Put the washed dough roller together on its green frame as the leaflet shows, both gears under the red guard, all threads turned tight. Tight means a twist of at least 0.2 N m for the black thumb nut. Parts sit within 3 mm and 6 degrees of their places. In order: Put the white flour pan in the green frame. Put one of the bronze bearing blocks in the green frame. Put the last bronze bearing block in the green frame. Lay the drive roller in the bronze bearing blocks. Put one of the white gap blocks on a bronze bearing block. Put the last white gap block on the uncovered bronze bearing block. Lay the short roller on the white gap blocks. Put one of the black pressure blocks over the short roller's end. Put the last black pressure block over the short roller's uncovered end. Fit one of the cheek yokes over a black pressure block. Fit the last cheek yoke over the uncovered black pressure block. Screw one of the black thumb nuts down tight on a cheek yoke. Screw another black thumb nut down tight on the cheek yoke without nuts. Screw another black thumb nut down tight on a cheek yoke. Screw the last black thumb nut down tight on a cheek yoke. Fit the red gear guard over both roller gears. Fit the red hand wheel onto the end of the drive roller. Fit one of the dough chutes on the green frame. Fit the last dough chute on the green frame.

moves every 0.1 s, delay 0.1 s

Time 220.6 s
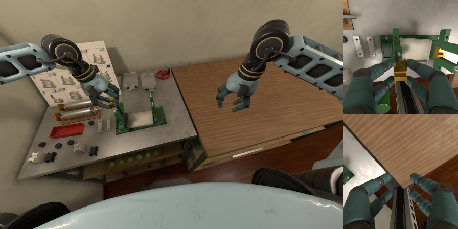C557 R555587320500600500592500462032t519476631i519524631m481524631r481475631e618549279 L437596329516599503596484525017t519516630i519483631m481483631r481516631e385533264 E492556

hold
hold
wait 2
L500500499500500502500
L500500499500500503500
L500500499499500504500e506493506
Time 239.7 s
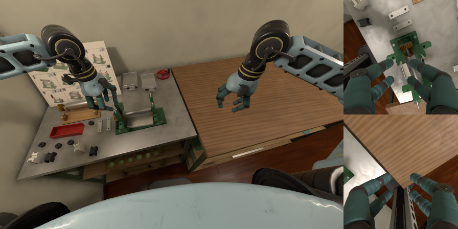C557 R555587320500600500592500462032t519476631i519524631m481524631r481475631e617549279 L435589321501600501516499599030t519524631i519478631m481478631r481522631e385531262 E492556

L449528465499531501500
L446537463499533501500
L444541462499534501500
L443542460500535501500
L444542460500534501500
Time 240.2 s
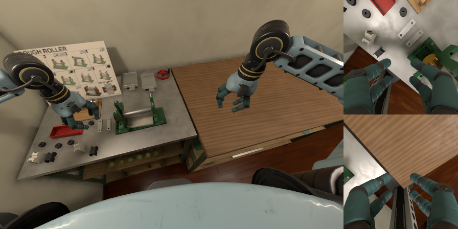C556 R555587320500600500592500462032t519476631i519524631m481524631r481475631e618549279 L415600307501600500556499583034t519525631i519475631m481475631r481525631e374542242 E492556

L448540463500532501500
L455537468499528501500
L465531475499522501500
L476524482500515501500
L486515490
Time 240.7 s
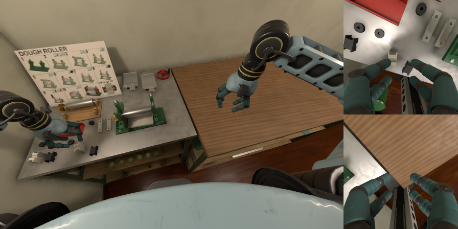C556 R555587320500600500592500462032t519476631i519524631m481524631r481475631e618549280 L396615294501600500585499553034t519525631i519475631m481475631r481525631e373553222 E492556

L493507494500504501500
hold
L500500499
hold
hold
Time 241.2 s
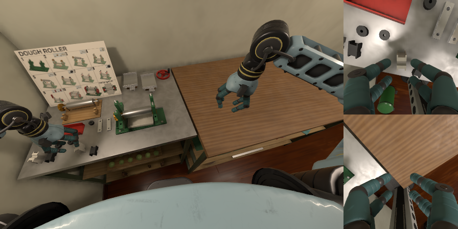C556 R555587320500600500592500462032t519476631i519524631m481524631r481475631e618549280 L392619292500600500588500547034t519525631i519475631m481475631r481525631e374555218 E492556

hold
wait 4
L501507500
L502514500
L502521499
L502523499
